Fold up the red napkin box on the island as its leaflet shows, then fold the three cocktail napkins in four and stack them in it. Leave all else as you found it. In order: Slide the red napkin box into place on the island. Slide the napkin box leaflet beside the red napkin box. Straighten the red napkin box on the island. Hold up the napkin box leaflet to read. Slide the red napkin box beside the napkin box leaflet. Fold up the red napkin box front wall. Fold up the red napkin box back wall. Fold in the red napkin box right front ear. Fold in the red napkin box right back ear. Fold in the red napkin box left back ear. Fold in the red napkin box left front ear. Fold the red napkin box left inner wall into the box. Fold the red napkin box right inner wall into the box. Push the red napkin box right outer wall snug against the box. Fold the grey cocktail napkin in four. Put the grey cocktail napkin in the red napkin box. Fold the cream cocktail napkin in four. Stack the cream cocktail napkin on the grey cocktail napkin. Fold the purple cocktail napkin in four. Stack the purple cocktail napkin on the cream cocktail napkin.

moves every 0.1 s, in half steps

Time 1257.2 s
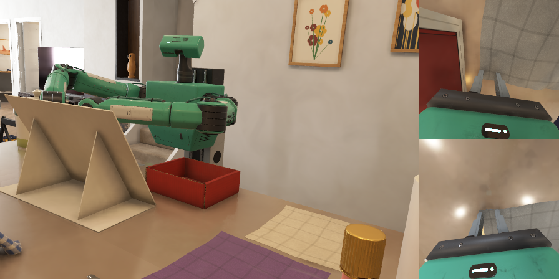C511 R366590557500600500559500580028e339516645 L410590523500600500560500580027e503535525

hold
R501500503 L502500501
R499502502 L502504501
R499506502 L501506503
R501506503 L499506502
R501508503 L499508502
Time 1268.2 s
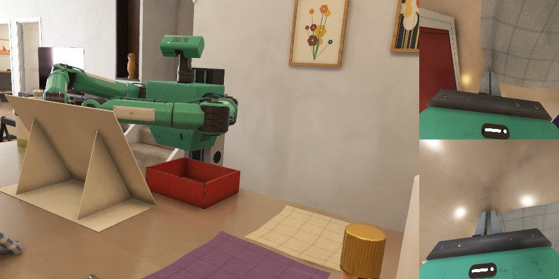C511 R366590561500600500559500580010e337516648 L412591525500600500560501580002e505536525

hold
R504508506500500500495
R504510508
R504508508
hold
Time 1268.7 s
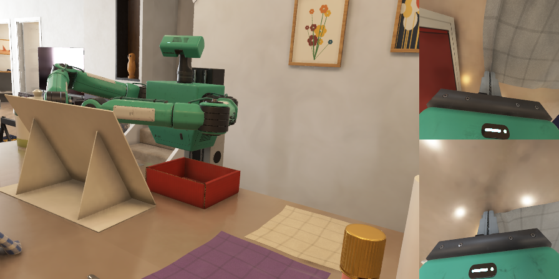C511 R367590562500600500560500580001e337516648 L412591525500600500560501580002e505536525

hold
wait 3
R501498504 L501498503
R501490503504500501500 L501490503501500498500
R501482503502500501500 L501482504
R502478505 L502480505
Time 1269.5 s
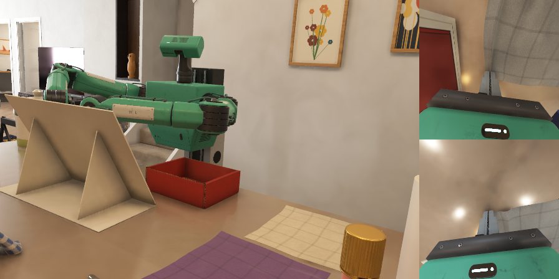C511 R367588562500600501560499580001e337515648 L412589526500600500560500580002e505536525

R502480507 L504480508
R504480508 L506480508
R506480508 L506480508
R506480508 L505480510
R507478509 L507478511
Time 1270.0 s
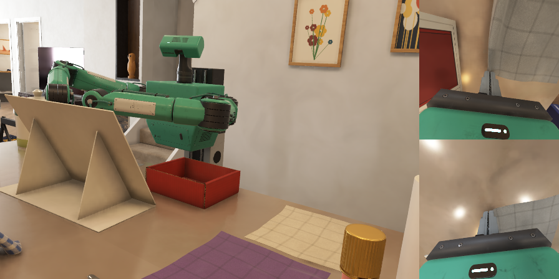C511 R368583564500600501559499580001e337513650 L413584527500600500560500580002e505533525

R509476512497500501500 L508478513497500501500
R510476514494500504500 L510476514494500504500
R509478516494500504500 L511476517494500506500
R510478519494500504500 L512476519494500506500
R510478519494500506500 L512480521494500504500
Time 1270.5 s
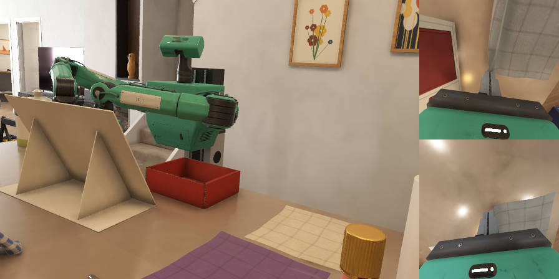C511 R370577567497600496559505580001e336509654 L415578531496600495560506580002e509531525

R512480521494500506500 L513480522492500504500
R515482522494500504500 L515482522492500504500e515484501
R515482522492500506500 L517482525494500506500
R515482524492500506500 L518484528494500506500
R518484528492500506500e500480519 L520486528492500506500
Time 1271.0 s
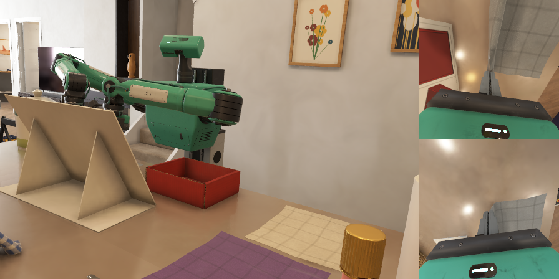C511 R374573573492599489559514580001e335505660 L419574537491599488559514579002e514528525

R518488528492500506500 L520488528492500506500
R518492528494500506500 L520492528494500506500
R518494528494500506500 L519494530494500506500
R518496528492500506500 L519496530492500506500
R517498529492500506500 L519498530492500506500
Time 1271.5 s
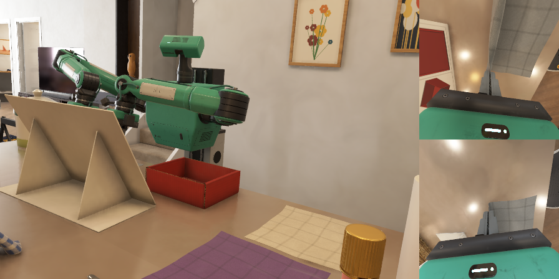C511 R379571580486597482558523578001e335500665 L424572545486597481558524578002e519526525

R517500529494500506500 L519502530494500504500
R518504528494500506500 L518504528494500504500
R518506526492500506500 L518508528492500506500
R517508525492500506500 L518510528492500506500
R517510525494500504500 L517512525492500506500
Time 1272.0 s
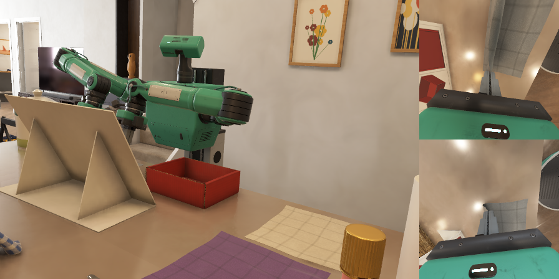C511 R383573587481595475556531576001e334499668 L429574552481595474557532576002e522527525

R515512524494500504500 L515512522494500504500
R513516522492500506500e501496503 L515514522494500504500
R512516519492500506500 L513516522494500506500
R512516519494500506500 L512518519492500506500
R511516517494500504500 L511516517494502504500
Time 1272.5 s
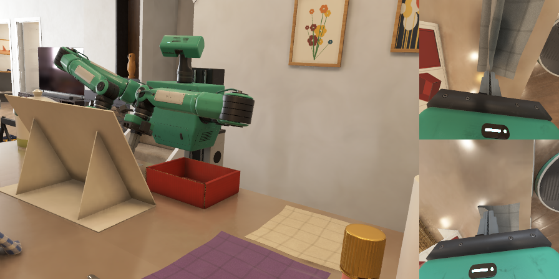C511 R386578592477592469555539574001e335498669 L432579557477592468555539574002e523529525

R508518513495500502500 L509516516495502502500e501504498
R506520513497500503500 L510518514497500503500e500506500
R506520513 L507518511e497506501
R507518511 L507518511
R506516508 L506516508
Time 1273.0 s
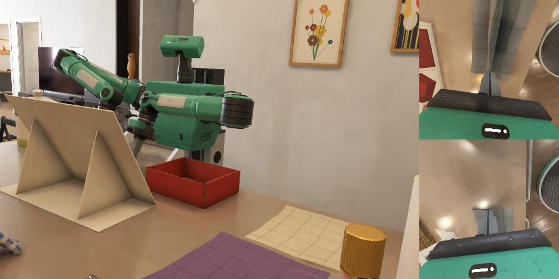C511 R388583595475591467554541573001e334500667 L434584560475591467554542573002e523530525

R504516508 L506516508
R504514506 L504516506
R504514506 L502514505
R502512505 L502512505
R501510504 L503510503
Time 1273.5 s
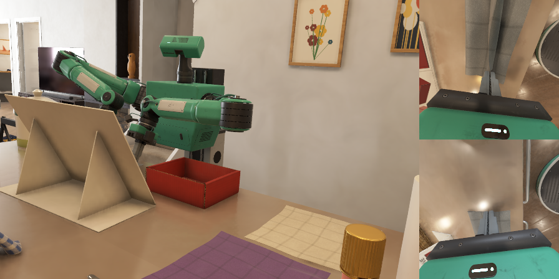C511 R388587596475591467554541573001e334502666 L435588561475591467555542573002e523533524

R501506503 L501506503
hold
hold
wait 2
R501498503500500500510 L502498501498500499507
R501498503500500500508
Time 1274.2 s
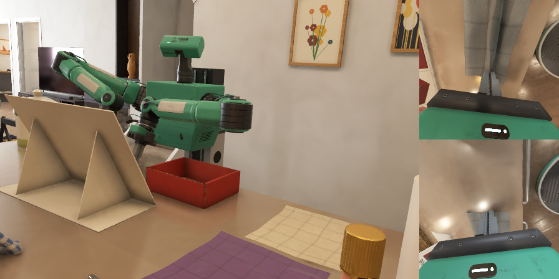C511 R389588596475591468554541574011e334502665 L435588561475591466555542573008e523533524

R499496502499500502507 L501496503500500500510
R499494502 L499494502
R502494501500500500521 L499492502500500500512
R502492501 L501492503
R501492503498500499514 L501492503500500500514
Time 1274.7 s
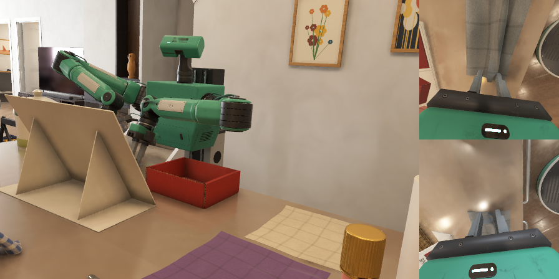C511 R389587596475591467554541574030e334502666 L435587561475591466555542573030e522532524

R501490503 L501492503
R501490503500500500512 L501490503500500500512
R501490503 L501488503
R502488505e503490503 L503486503
R504482508e504486506 L504482506
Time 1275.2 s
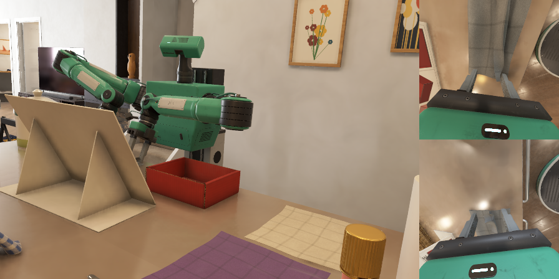C511 R389584596475591467554541573056e334500667 L435585561475591467555542573056e523531525

R506476508 L506476508
R506468508 L506470508
R504464506 L504466508
R504476506 L502476505
L501490503
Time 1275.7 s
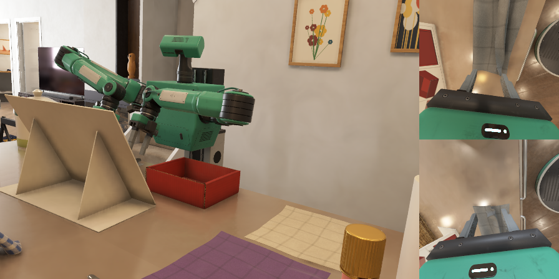C511 R390577597475591467554541573056e335496670 L436578563475591467555542573056e523527525

L501498503
R500498500
hold
hold
R498504489506500496484
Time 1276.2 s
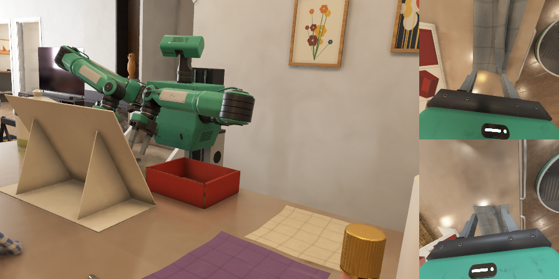C511 R390577597475591467554541573056e335496670 L436578563475591467555542573056e523527525

R492510474512500491468
R489512466512500490500
R489514466512500490482
R491516467512500490500e502518475
R491518465512500490493
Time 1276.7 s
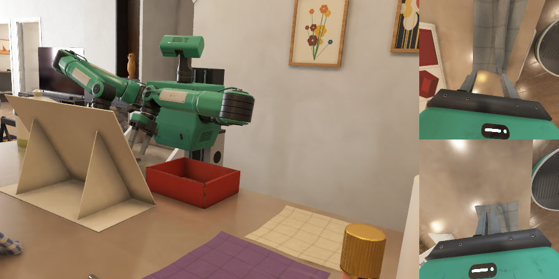C511 R387581589483596478557528577008e335501665 L436578563475591467555542573056e523527525

R491518467512500490500
R491518471512500491500
R495520479508500494500
R499520485
R504520495
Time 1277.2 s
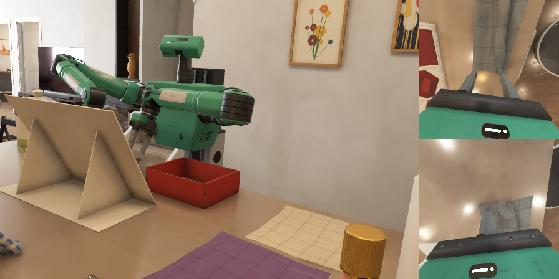C511 R385586581490599487559517579000e335506658 L436578563475591467555542573056e523527525

R507516505
R509510512
R510504514
R511502517
R511500517
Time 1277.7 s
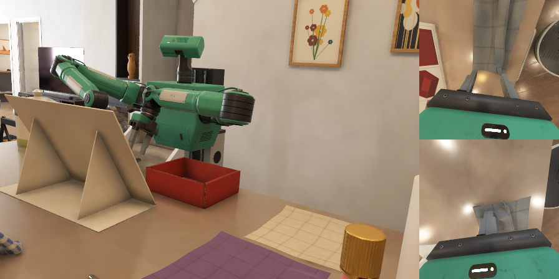C511 R388589584490599486559517579000e335507658 L436578563475591467555542573056e523527525

R509498516
R508498518
R508498518
R509498516
R509498516e501492503
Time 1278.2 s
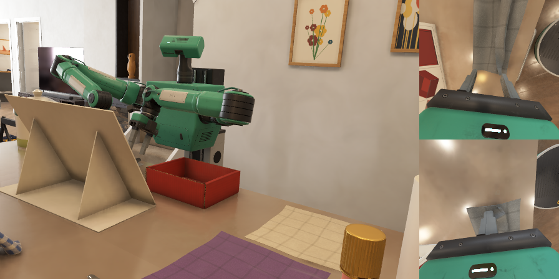C511 R390589588490599486559517579000e335507659 L436578563475591467555542573056e523527525

R507498515
R507498515
R507498515
R507498515
R508498513
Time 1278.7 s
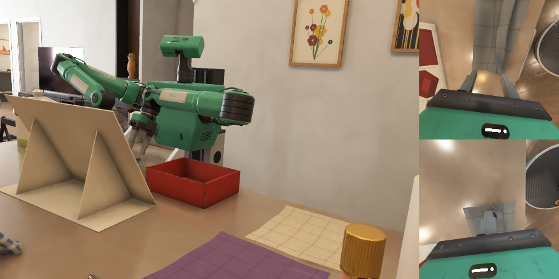C511 R392589591490599486559517579000e335505660 L436578563475591467555542573056e523527525

R508498513
R508500513
R506500513
R506500513
hold
